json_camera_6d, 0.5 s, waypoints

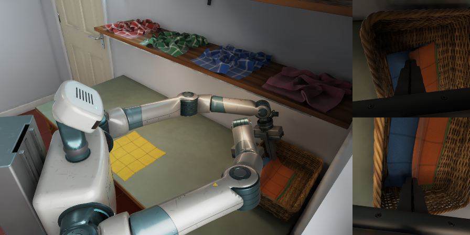R 335 275 1033, 28 91 30, 68 3 -73, 2. L 469 193 1156, 32 89 32, 68 2 -73, 2. Base. Camera 1647, 4 -81 -58
{"right": {"position": [0.335, 0.275, 1.033], "rotation": [0.673, -0.408, 0.617, 0.684, 0.025, -0.729], "gripper": 0.002}, "left": {"position": [0.469, 0.193, 1.156], "rotation": [0.659, -0.456, 0.599, 0.680, 0.019, -0.733], "gripper": 0.002}, "base": [0.000, 0.000, 0.000]}

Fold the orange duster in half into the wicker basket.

{"right": {"position": [0.329, 0.277, 1.042], "rotation": [0.673, -0.408, 0.617, 0.690, 0.044, -0.723], "gripper": 0.000}, "left": {"position": [0.463, 0.196, 1.165], "rotation": [0.663, -0.452, 0.597, 0.685, 0.044, -0.727], "gripper": 0.000}, "base": [0.000, 0.000, 0.000]}
